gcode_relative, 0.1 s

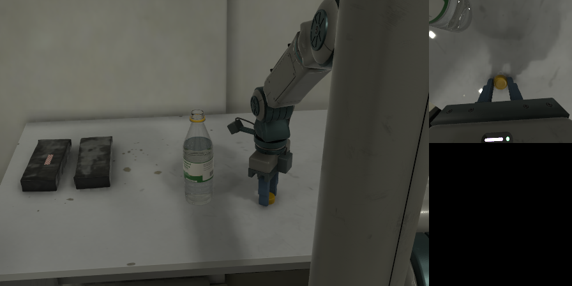R 680 50 14, 0 0 -100, 83 -56 0, 31. Camera -307 250 733, 86 -7 -51, -9 -100 0

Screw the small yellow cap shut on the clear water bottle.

G91 G1 X-0.1 Y0.6 Z6.0 A0.0 B0.0 C2.9 S20.6
